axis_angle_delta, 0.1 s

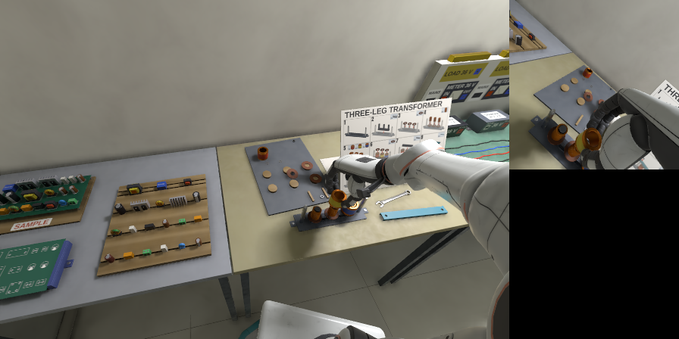R 501 9 129, 0 0 -100, 83 56 1, 38, tips 21 37 176, 33 96 178, 8 96 178, -14 61 79, -31 59 72. Base. Camera 19 174 711, 67 15 -73, 22 -98 0

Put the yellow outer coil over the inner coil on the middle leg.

position: 0.0 -0.1 -0.2; gripper: 2.3; thumb: 0.1 1.7 -0.4; index: -0.1 -0.7 -0.2; middle: 0.0 -0.8 -0.3; ring: 0.0 0.0 0.0; little: 0.1 0.0 0.0
base: 0.0 0.0 0.0
